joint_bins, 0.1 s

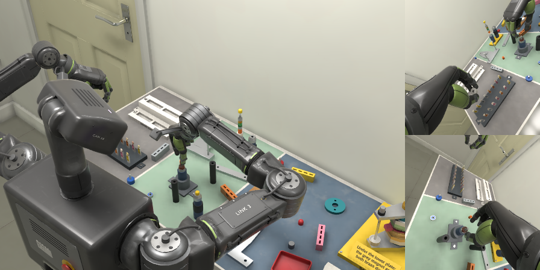R joints 85 16 -79 103 72 -67 25, 426 100 927, 0 0 -100, 46 89 0, 15, tips 15 25 125, 15 68 126, 6 43 74, -10 40 66, -21 39 60. L joints 119 94 -99 112 102 -69 -9, 404 400 999, 6 -4 -100, -88 46 -7, 10, tips 15 -34 124, 24 -58 125, 6 -60 125, -10 -43 56, -22 -42 51. Torso joints 335. Base. Camera -405 -712 1926, 59 51 -62, 63 -77 -3

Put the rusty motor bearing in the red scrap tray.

129 129 128 128 129 128 128 42 128 128 128 128 128 128 128 128 128 128 128 128 128 128 128 129 128 129 128 128 127 128 0 128 128 128 128 128 128 128 128 128 128 128 128 128 128 128 126 128 128 128
